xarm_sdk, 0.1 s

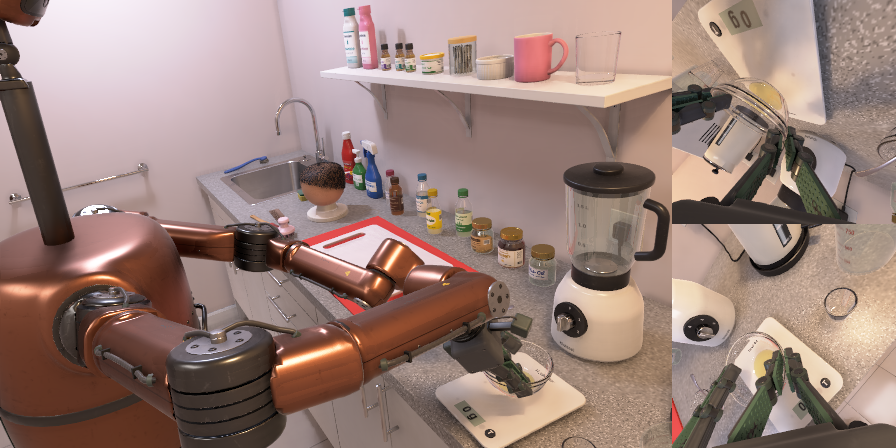R 637 -511 92, 53 -8 -84, -57 -77 -29, 6. L 708 -414 87, 53 -61 -59, 56 78 -29, 6. Camera 133 -1001 702, 37 84 -39, 88 -45 -14
right.set_servo_cartesian([636.9, -510.7, 92.0, -161.1, -26.9, -45.4])
right.set_gripper_position(35)
left.set_servo_cartesian([707.9, -414.0, 87.1, -154.0, 49.0, 164.2])
left.set_gripper_position(39)

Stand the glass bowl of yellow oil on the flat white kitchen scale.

right.set_servo_cartesian([636.5, -508.0, 84.8, -160.8, -26.8, -44.8])
right.set_gripper_position(1)
left.set_servo_cartesian([708.4, -413.6, 80.8, -153.3, 48.9, 165.0])
left.set_gripper_position(0)
